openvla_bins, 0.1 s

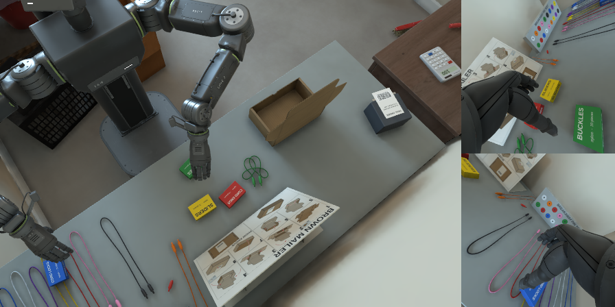R -513 265 973, 2 36 93, 74 62 -26, 79, tips 13 -7 104, 18 85 105, 3 86 105, -10 85 102, -24 84 88. L -108 36 1060, -1 38 92, -4 -92 38, 79, tips 13 7 104, 18 -85 105, 3 -85 105, -11 -86 102, -23 -85 87. Base. Camera 1939, 1 -33 -94

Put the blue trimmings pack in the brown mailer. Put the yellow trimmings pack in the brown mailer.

128 128 128 128 128 128 253 128 128 128 128 128 128 128 128 128 128 128 128 128 128 128 128 128 128 128 128 128 250 128 128 128 128 128 128 128 128 128 128 128 128 128 128 128 129 123 128
